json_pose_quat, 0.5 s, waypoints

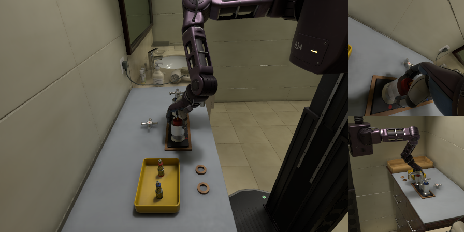R 457 -94 915, -2 -3 -100, 76 -65 0, 44, tips 13 11 104, 20 67 105, 5 67 106, -8 35 47, -18 34 43. Base. Camera 504 477 1321, -5 -84 -54, -100 8 -3
{"arm": {"position": [0.457, -0.094, 0.915], "rotation": [0.008, 0.909, 0.417, -0.017], "gripper": 0.044, "thumb": [0.013, 0.011, 0.104], "index": [0.020, 0.067, 0.105], "middle": [0.005, 0.067, 0.106], "ring": [-0.008, 0.035, 0.047], "little": [-0.018, 0.034, 0.043]}, "base": [0.000, 0.000, 0.000]}

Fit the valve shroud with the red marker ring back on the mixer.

{"arm": {"position": [0.457, -0.094, 0.935], "gripper": 0.056, "thumb": [0.013, 0.005, 0.105], "index": [0.020, 0.074, 0.105], "middle": [0.005, 0.074, 0.106], "ring": [-0.008, 0.034, 0.049], "little": [-0.018, 0.033, 0.045]}}
